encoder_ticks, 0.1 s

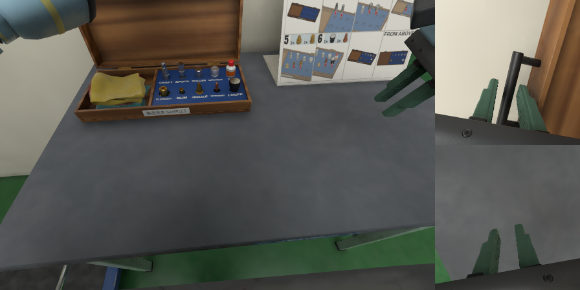R joints 144 70 -83 119 -78 97 -39, 461 -323 142, 18 8 -98, 98 -1 18, 22. L joints 135 16 -85 56 -136 40 -36, 858 109 255, 95 -17 -27, -27 -1 -96, 27. Torso joints 262. Base. Head -4 53. Camera 231 -5 354, 60 -4 -80, -7 -100 0
3687,2840,1099,3403,1163,3152,1608,22,3580,2231,1082,2684,496,2506,1635,27,262,0,0,2048,2003,2652

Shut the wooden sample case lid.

3687,2840,1099,3403,1163,3151,1608,22,3580,2230,1082,2683,495,2507,1636,24,262,0,0,2048,2003,2652
